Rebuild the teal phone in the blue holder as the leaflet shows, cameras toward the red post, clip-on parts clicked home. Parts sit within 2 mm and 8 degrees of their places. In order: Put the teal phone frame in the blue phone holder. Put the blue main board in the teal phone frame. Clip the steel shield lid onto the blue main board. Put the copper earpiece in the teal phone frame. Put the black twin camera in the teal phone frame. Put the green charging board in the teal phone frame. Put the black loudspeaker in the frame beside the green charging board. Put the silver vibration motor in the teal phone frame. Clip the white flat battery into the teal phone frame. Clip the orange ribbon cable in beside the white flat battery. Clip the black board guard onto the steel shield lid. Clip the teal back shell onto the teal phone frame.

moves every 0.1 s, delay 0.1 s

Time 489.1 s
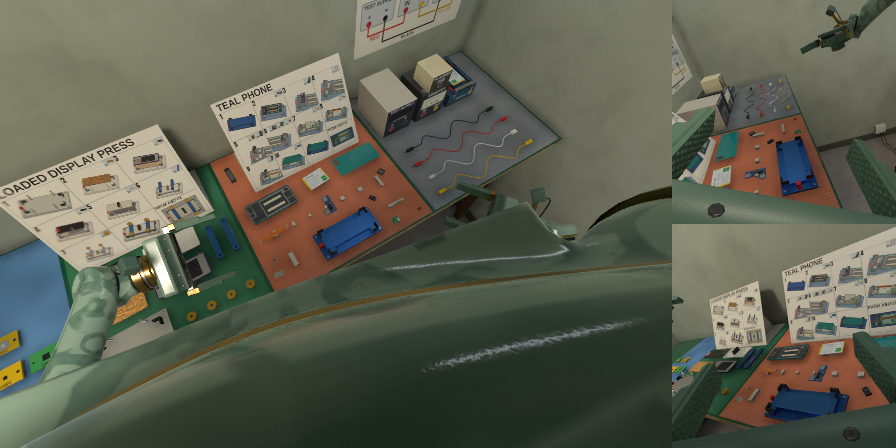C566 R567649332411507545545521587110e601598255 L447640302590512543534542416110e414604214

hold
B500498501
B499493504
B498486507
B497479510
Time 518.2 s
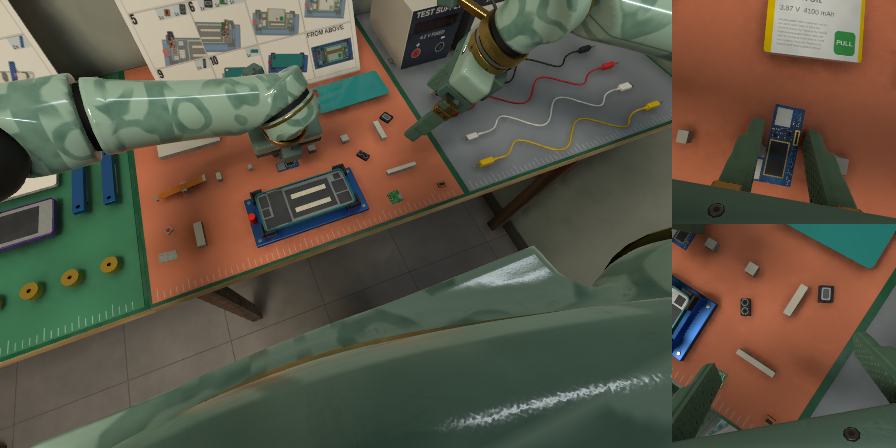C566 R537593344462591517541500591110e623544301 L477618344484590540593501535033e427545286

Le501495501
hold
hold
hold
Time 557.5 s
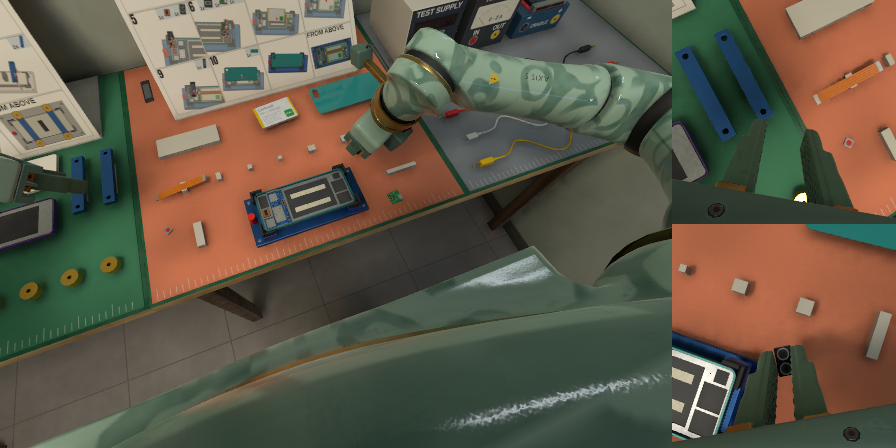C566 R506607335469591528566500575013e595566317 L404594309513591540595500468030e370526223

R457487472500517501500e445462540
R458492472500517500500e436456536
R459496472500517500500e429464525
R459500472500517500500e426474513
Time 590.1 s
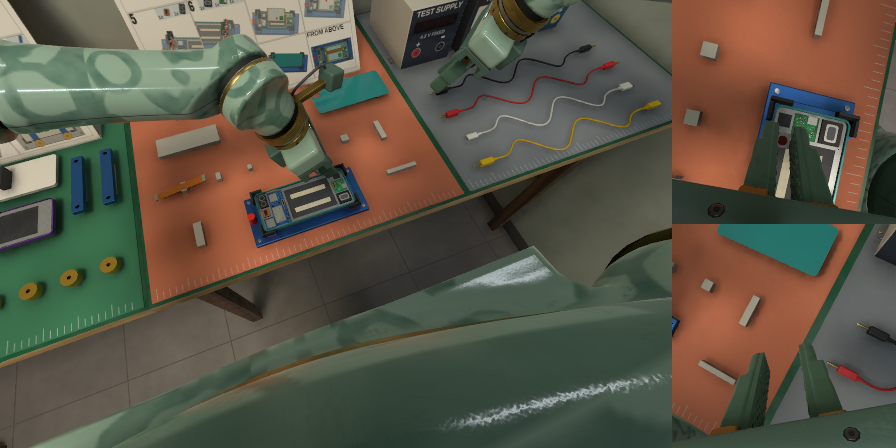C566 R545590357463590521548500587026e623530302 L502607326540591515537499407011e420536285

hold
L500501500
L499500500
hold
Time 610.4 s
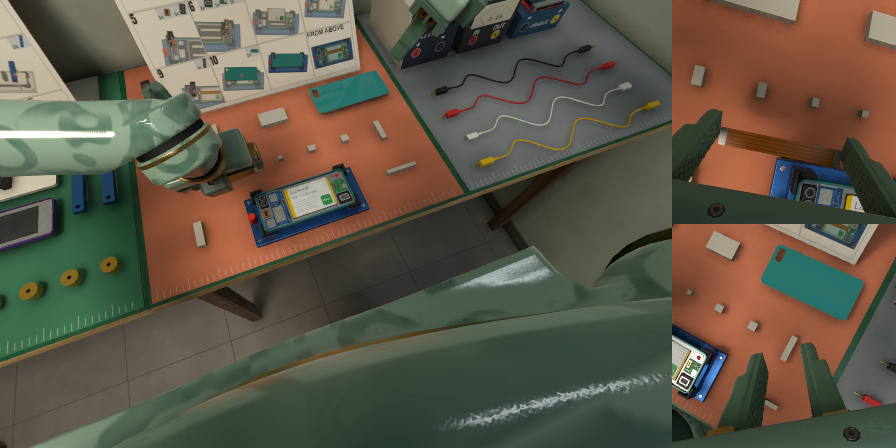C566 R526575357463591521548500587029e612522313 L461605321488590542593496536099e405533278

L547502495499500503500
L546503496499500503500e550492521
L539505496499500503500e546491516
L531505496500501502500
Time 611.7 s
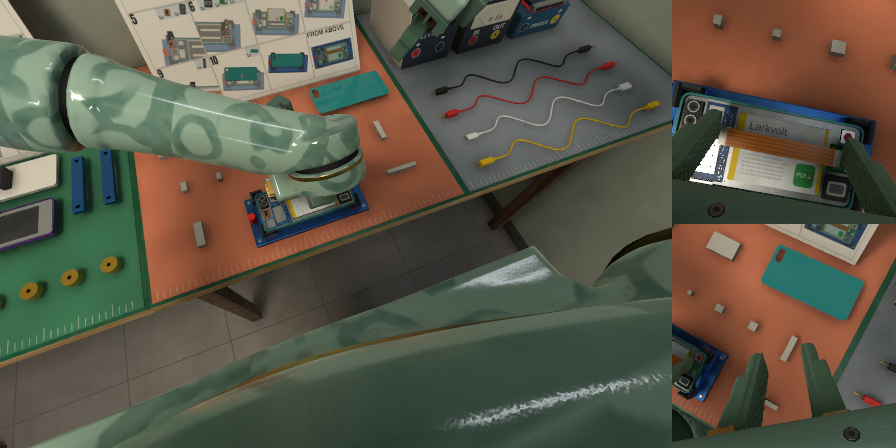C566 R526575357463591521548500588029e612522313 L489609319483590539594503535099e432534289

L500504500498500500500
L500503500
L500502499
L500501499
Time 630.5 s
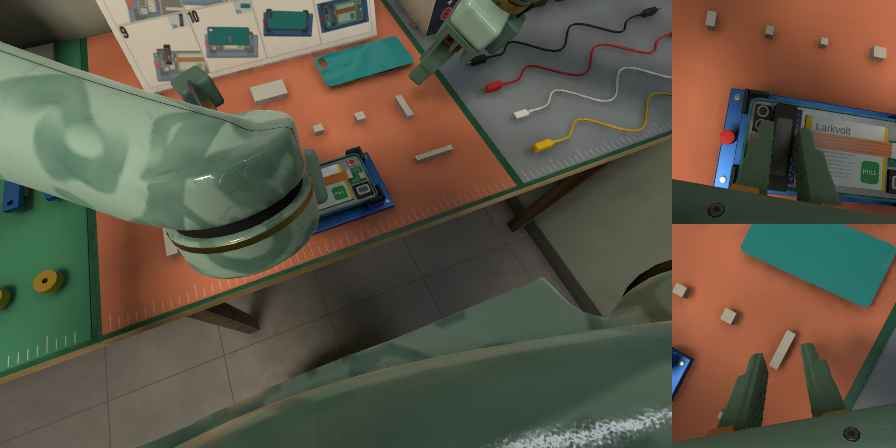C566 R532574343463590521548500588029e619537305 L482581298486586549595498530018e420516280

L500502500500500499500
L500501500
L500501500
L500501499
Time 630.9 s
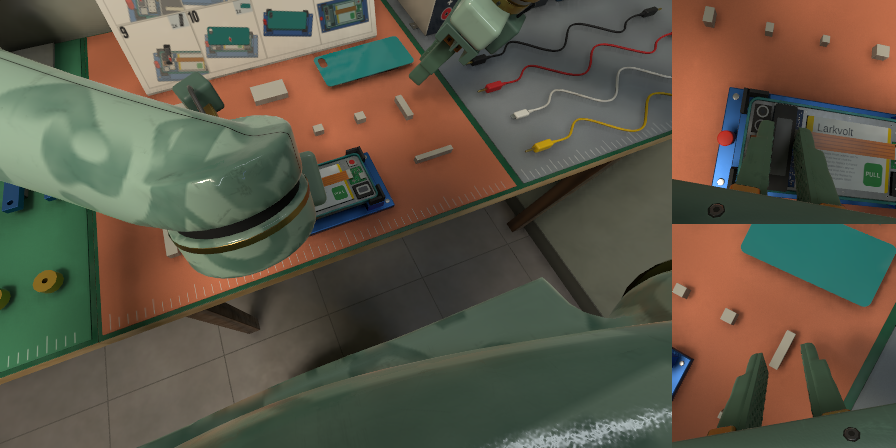C566 R532574343463590521548500588029e619537305 L482582298487587548595497531018e419517280

hold
hold
hold
L500499500500500500510
L500499500500500500504
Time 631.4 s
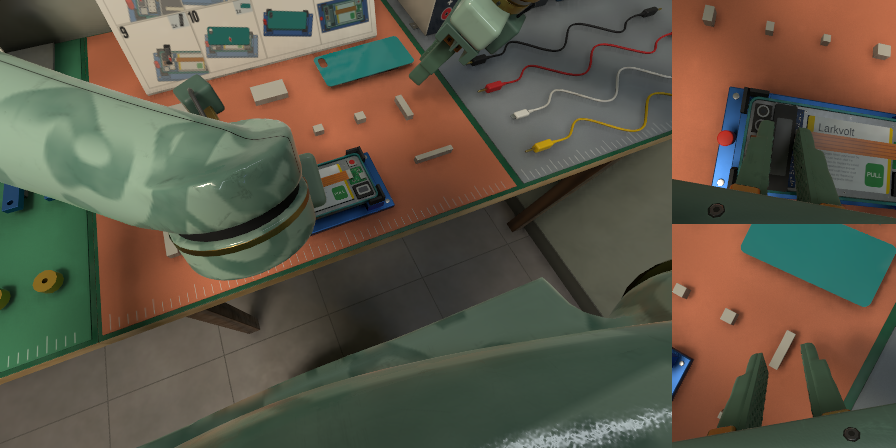C566 R532574343463590521548500588029e619537305 L482582298487587549595497530018e419517280

hold
hold
L500498499
L500495499
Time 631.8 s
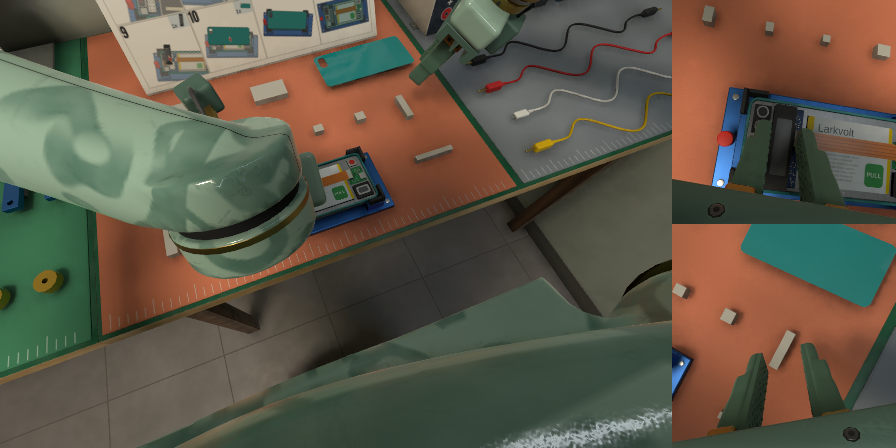C566 R532574343463590521548500588029e619537305 L482582298487587548595497530022e419516280

L500494499
hold
hold
hold
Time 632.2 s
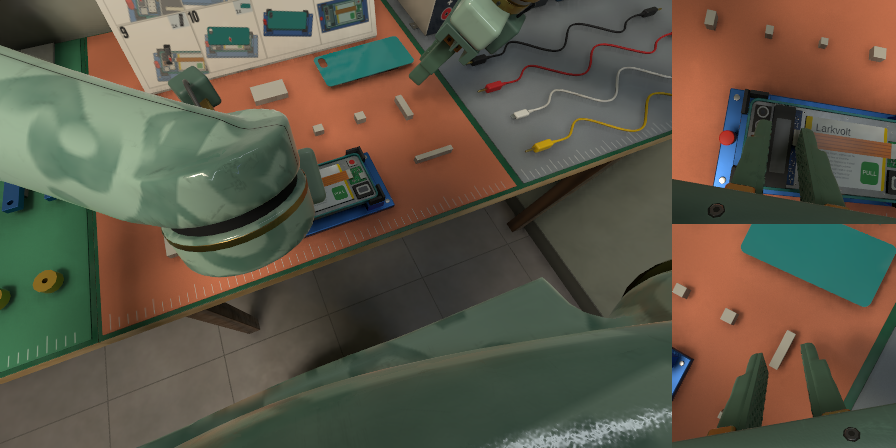C566 R532574343463590521548500588029e619537305 L482580298487587549595497530022e419516279

L500499500500500500478
L501499499
hold
hold
L500501499
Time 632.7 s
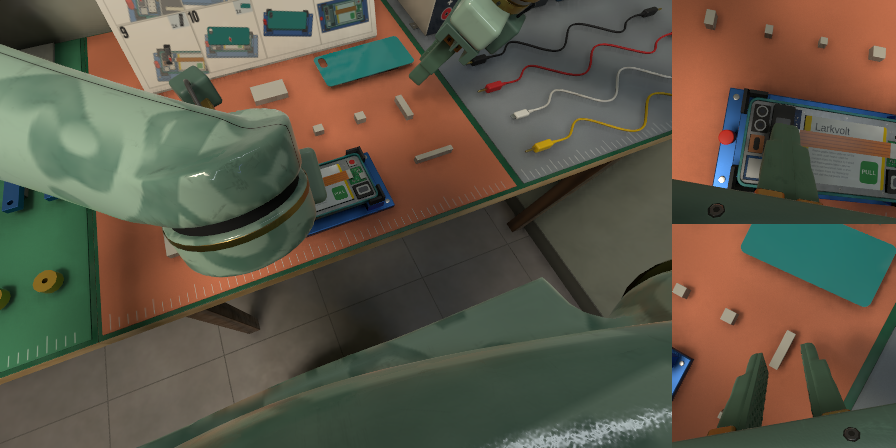C566 R532574343463590521548500588029e619537305 L482580298487587548595497530000e419516280

L500503499
L500505500
L500505500
L500504499
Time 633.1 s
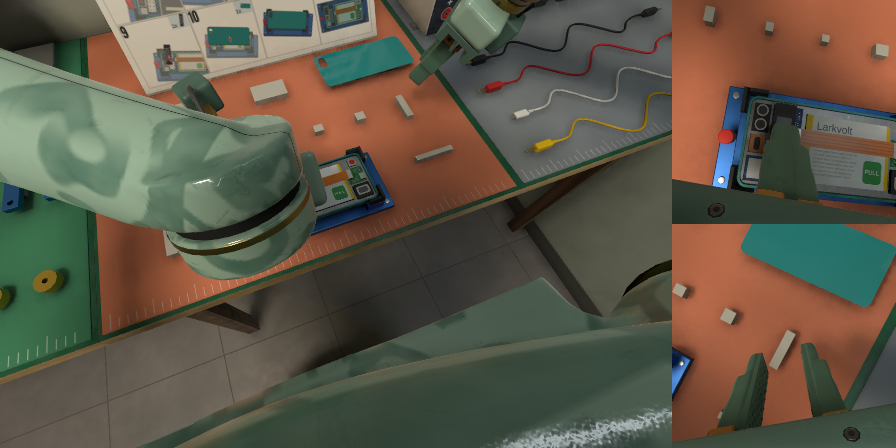C566 R532574343463590521548500588029e619537305 L482582298487587548595497531000e419517280

L500506499
L500509499
L500511499
L500511499
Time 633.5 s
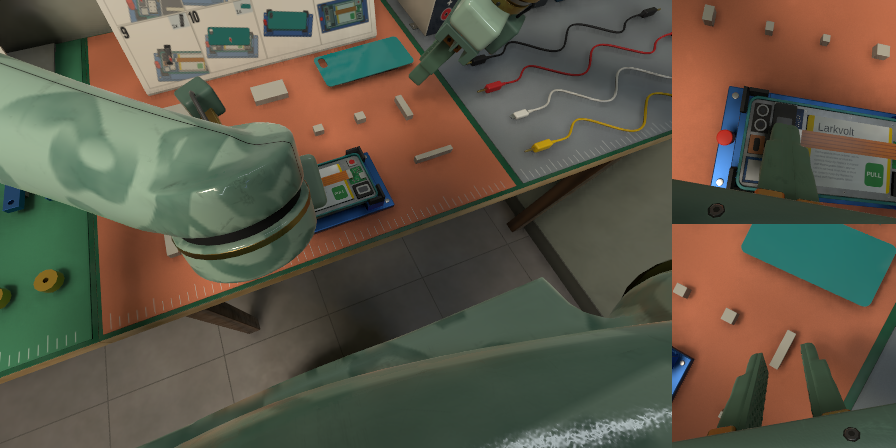C566 R532574343463590521548500588029e619537305 L482582298487586550595496531000e420517280

hold
hold
R496497506500496500510 L500507499
R492495512500490500522 L500503499
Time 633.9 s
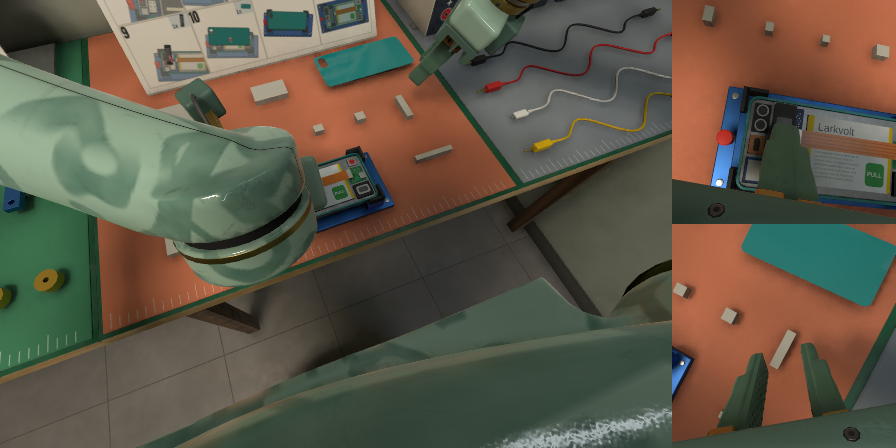C566 R531573344462590520546500589039e618537306 L482582298487586550595497531000e420517280

R488498519500482500500 L500499499
R486502523500476500512 L499495499
R484505525500473500500 L493490500499501500500
R484507525500472500512 L485487499499503500500
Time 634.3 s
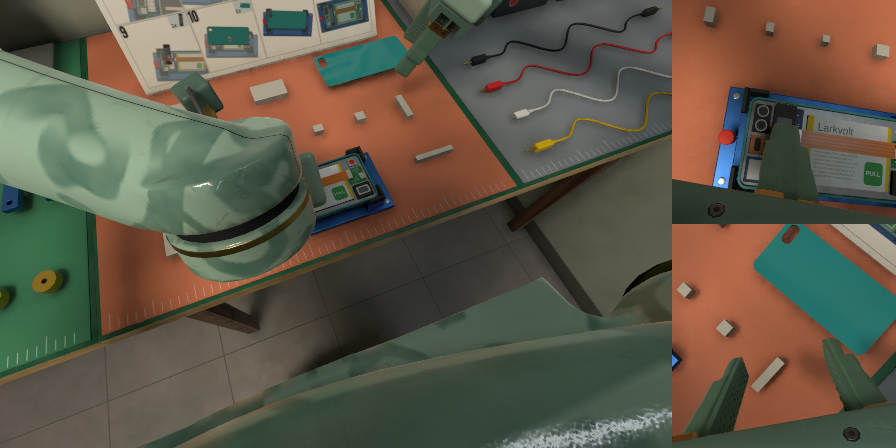C566 R525574353458591506514501599063e609538313 L480580298487587548595497530000e418515279

R483509526501471500500 L472485499499506500500
R484511526501472500510 L462484499498509500500
R485512523501476500500 L457484503498512500500
R488512519501480500500 L456485506498513500510
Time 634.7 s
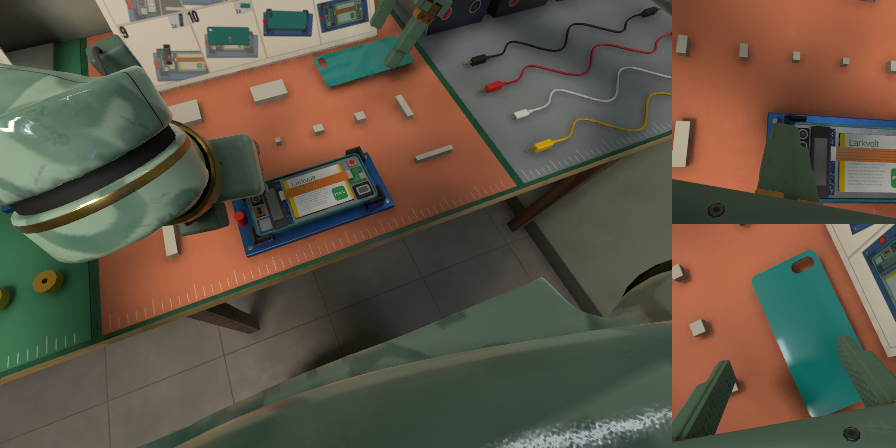C566 R518579365459590488474501596085e594538323 L466574298494588548598498517000e398513266

R492511514501488500500 L455486505498513500500
R495510509501495500500 L455487501498512501510
R498506504501498499500 L455487495498512501500
L455488491499513501506
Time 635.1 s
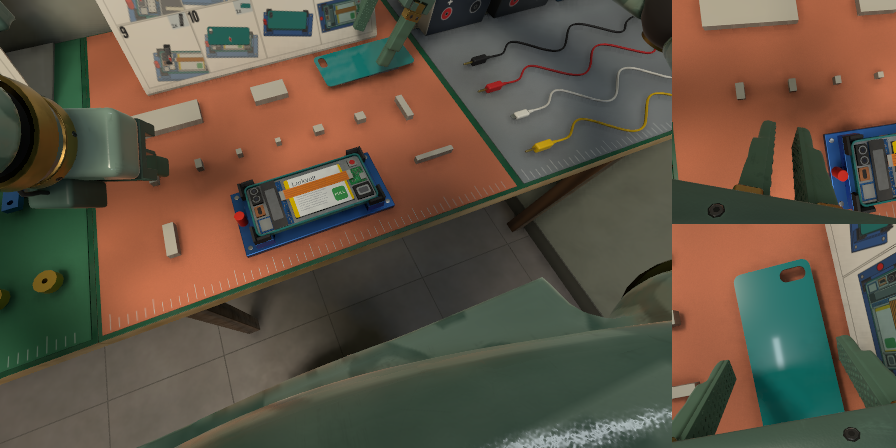C566 R515583369461590483462500592085e587539326 L446568299502589545600498498016e379516242

L454489492499513501500
L454490495498513501507
L454491498498512501500
L454493499498512501500
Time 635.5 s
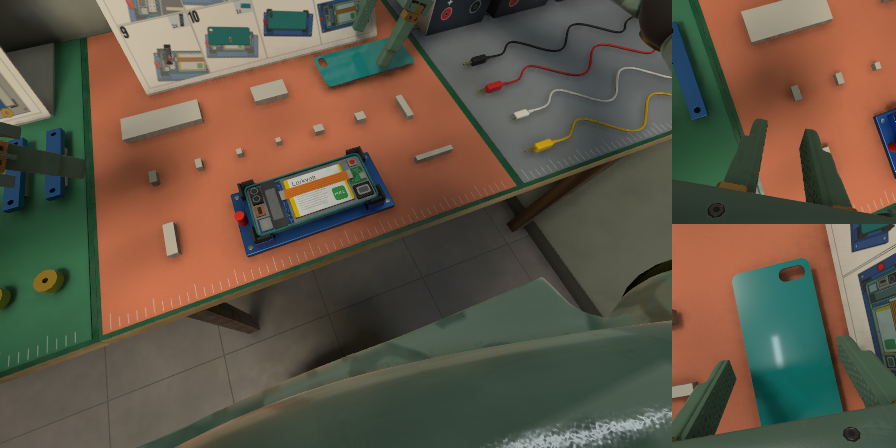C566 R515583369461591484462500592085e587538326 L425564296510590542598499479029e372520219

L459497498499510501500
L467501498499507501500
L479504499
L489505500500501501500
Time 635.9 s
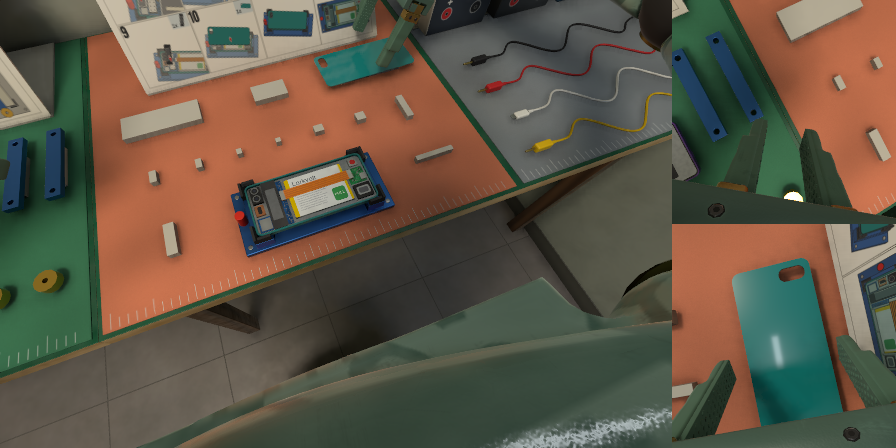C566 R515583369461591484462500592085e587539326 L411564296514591540595499468029e371523210

L496504500
hold
hold
hold
R499497500500504501500
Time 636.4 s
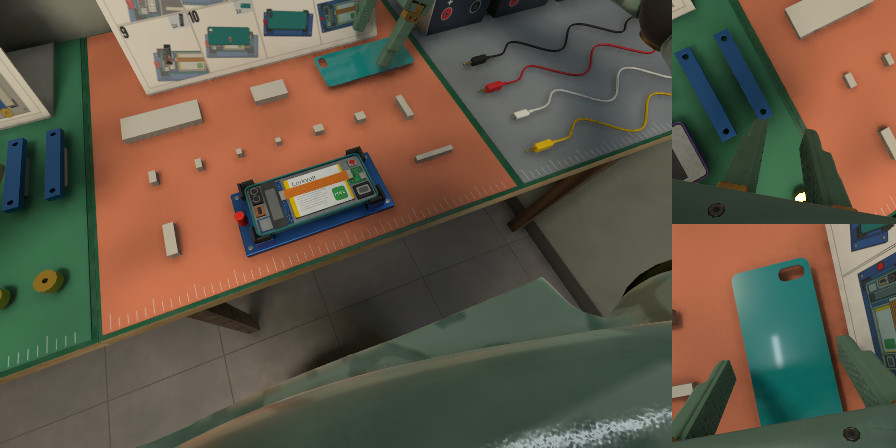C566 R515583369461591484462500592085e587538326 L410565296514591540595500468029e370524210

R499494500500510501500 L500499499
R499494500500517500500
R499496500500523500500
R499497501500526500500
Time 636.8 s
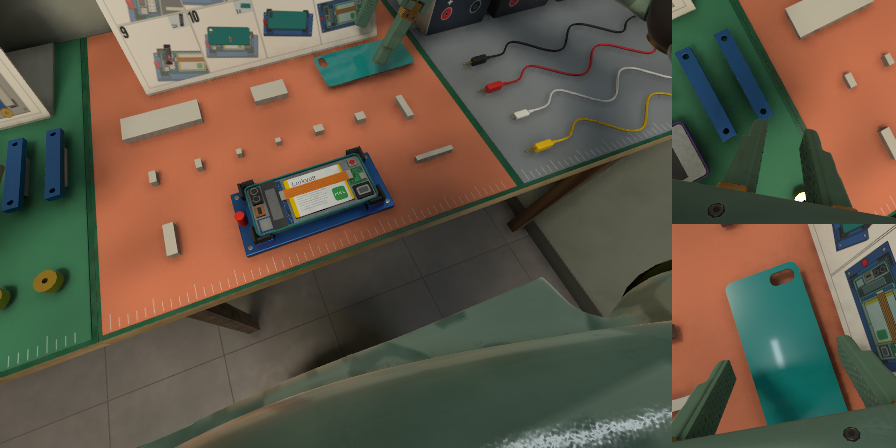C566 R515581369458591492480500598085e591540324 L409565296514591540595500468029e370524210

R499497502500527500500
R499498501500527500500
R499498501500527501500
R499498501500527501500
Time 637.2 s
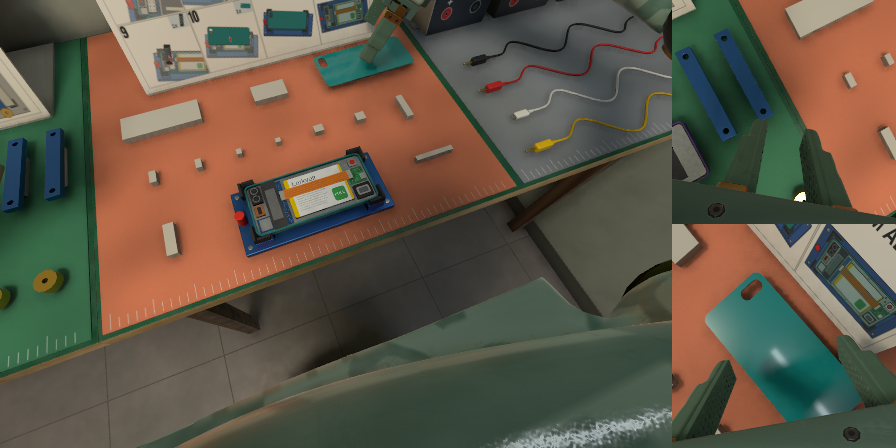C566 R514580370459591509521500598085e595541322 L409565296514591540595500468029e370524209

R500499501500527500500
R500499501500527500500
R500499501499527500500
R500499500499527500500
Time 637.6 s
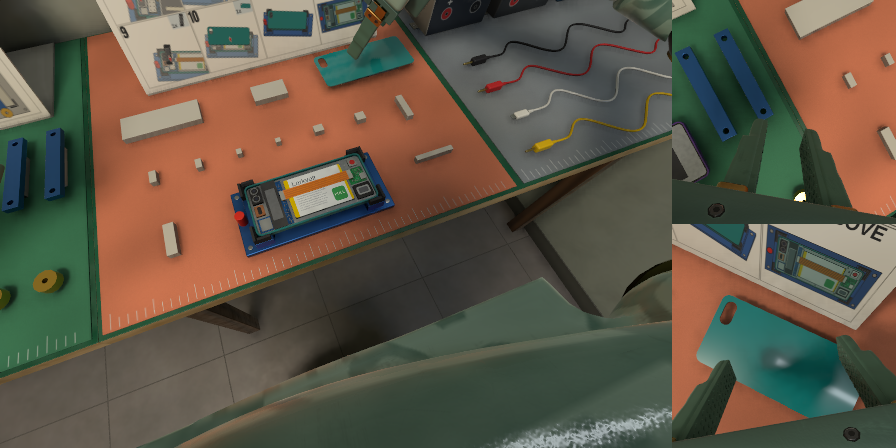C566 R514580371465591525558500581085e595542322 L409565296514591540595500468029e370524210

R500499500500528500500
R500499500500528500500
R500499500500527500500
R500499500500526500500
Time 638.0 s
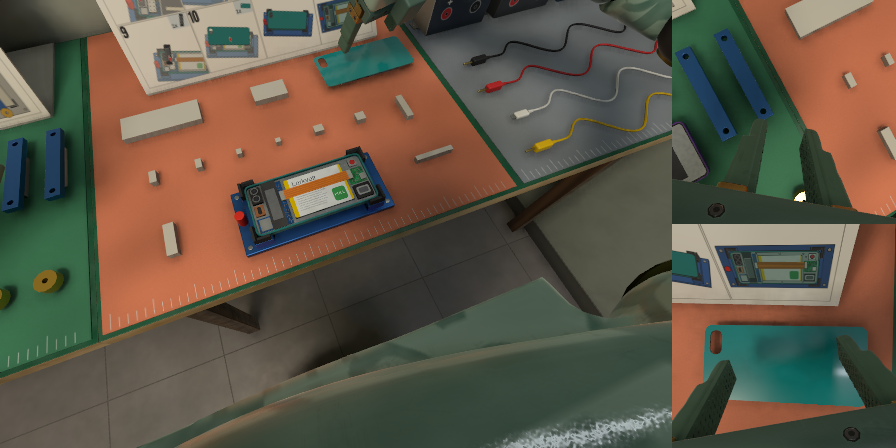C566 R514580371478591536587501550085e591541324 L409565296514591540595500468029e370524210

R500499500500527500500
R500499499500527500500e485489507
R501500499500527500500e485483507 Le500496500
R501499499500527500500e484481506
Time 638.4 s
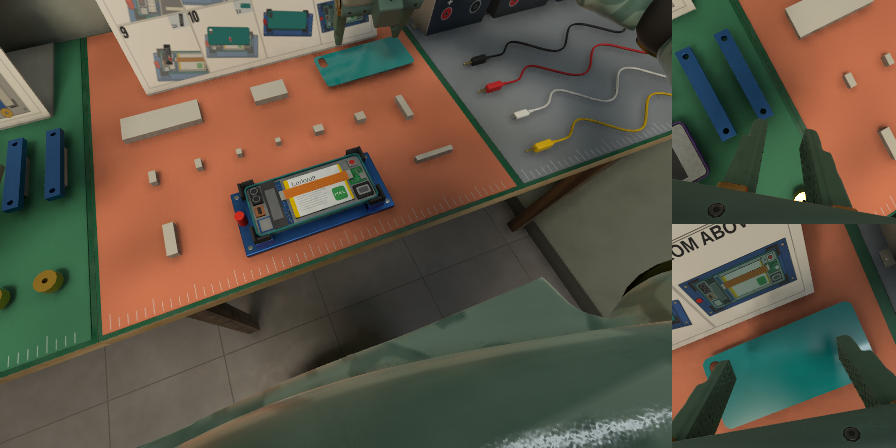C566 R514580371495591542599501511085e585537326 L410565296514591540595500468029e371523209

R501500499499527500500e481480506
R500500498499527500500e480480505
R500500498500526500500e478481505
R500499498500526500500e478483504
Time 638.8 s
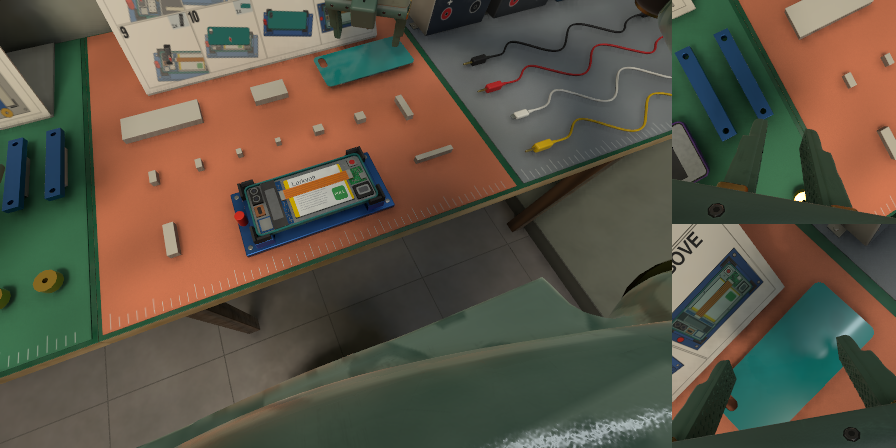C566 R515580371512591540596500470085e577529329 L410565296514591540595500468029e371523209

R501500498500527500500e478484503
R501500498500527500500
R500500497499527500500e479493501
R500501497499527500500
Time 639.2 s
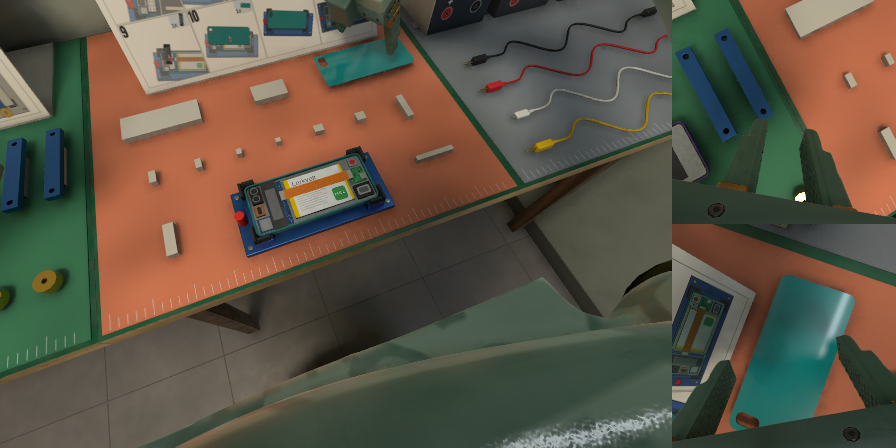C566 R515580370527591532576500435085e567523330 L410565296514591540595500468029e371522209

R500501497500526500500e480496501
R499503497500522500500
R499502498500518500500
R500503498500512500500
